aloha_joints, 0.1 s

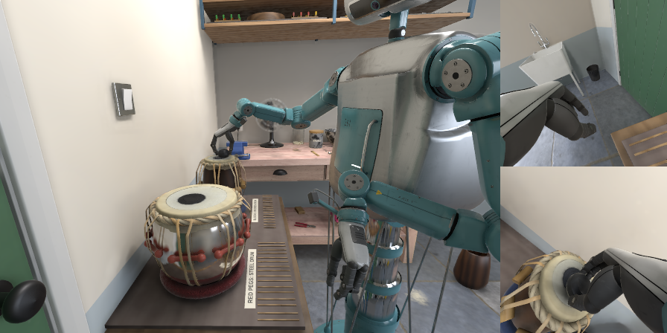R joints 23 60 -14 103 45 -72 31, 490 -442 295, 1 -1 -100, 98 -21 1, 41, tips 15 18 124, 21 74 125, 4 74 125. L joints -13 18 -37 127 -38 -112 125, 269 239 140, 34 0 -94, 0 -100 0, 11, tips 15 -29 125, 15 -65 126, 6 -44 74. Torso joints 427. Base. Camera 482 638 526, -10 -96 -27, -99 11 -3
[-0.222, 0.313, -0.653, 2.215, -0.671, -1.948, 2.182, 0.11, 0.015, -0.029, 0.125, 0.015, -0.065, 0.126, 0.006, -0.044, 0.074, 0.406, 1.049, -0.237, 1.797, 0.786, -1.256, 0.543, 0.43, 0.015, 0.018, 0.124, 0.021, 0.074, 0.125, 0.004, 0.074, 0.125, 0.427, 0.000, 0.000, 0.000]

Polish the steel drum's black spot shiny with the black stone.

[-0.217, 0.311, -0.651, 2.211, -0.669, -1.949, 2.179, 0.11, 0.015, -0.029, 0.125, 0.015, -0.065, 0.126, 0.006, -0.044, 0.075, 0.564, 0.947, -0.325, 1.619, 0.754, -1.259, 0.449, 0.28, 0.020, 0.059, 0.110, 0.020, 0.048, 0.117, 0.005, 0.060, 0.121, 0.427, 0.000, 0.000, 0.000]
